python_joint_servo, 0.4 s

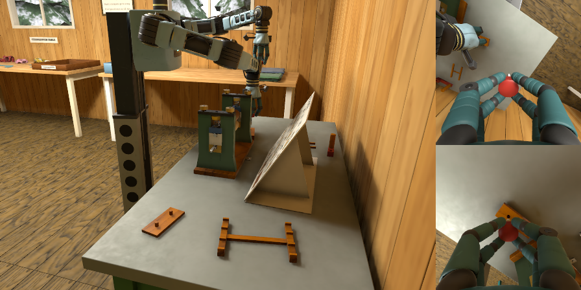R joints 74 4 -97 74 -104 77 -50, 453 48 103, 0 1 -100, 54 -84 0, 7, tips 19 -11 130, 19 12 130, -19 13 131, -19 -14 130. L joints 95 45 -83 95 -85 100 155, 497 197 330, 0 0 -100, -24 97 0, 8, tips 19 12 130, 19 -12 130, -19 -12 130, -19 12 130. Torso joints 766. Base. Camera 335 -1367 481, -3 93 -36, 100 3 1
right.servo_j([1.293, 0.074, -1.699, 1.299, -1.808, 1.349, -0.873])
right.gripper.move(0.007)
right.move_thumb(0.019, -0.011, 0.130)
right.move_index(0.019, 0.012, 0.130)
right.move_middle(-0.019, 0.013, 0.131)
right.move_ring(-0.019, -0.014, 0.130)
left.servo_j([1.661, 0.787, -1.450, 1.665, -1.491, 1.743, 2.698])
left.gripper.move(0.008)
left.move_thumb(0.019, 0.012, 0.130)
left.move_index(0.019, -0.012, 0.130)
left.move_middle(-0.019, -0.012, 0.130)
left.move_ring(-0.019, 0.012, 0.130)
torso.move(0.766)
base.move(0.000, 0.000, 0.000)

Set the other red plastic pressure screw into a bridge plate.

right.servo_j([1.504, 0.223, -1.581, 1.565, -1.637, 1.546, -1.370])
right.gripper.move(0.000)
right.move_thumb(0.018, -0.002, 0.127)
right.move_index(0.019, 0.000, 0.125)
right.move_middle(-0.019, -0.002, 0.125)
right.move_ring(-0.019, 0.001, 0.124)
left.servo_j([1.662, 0.786, -1.450, 1.666, -1.491, 1.744, 2.699])
left.gripper.move(0.000)
left.move_thumb(0.018, 0.004, 0.127)
left.move_index(0.019, 0.002, 0.124)
left.move_middle(-0.019, 0.003, 0.124)
left.move_ring(-0.019, -0.001, 0.124)
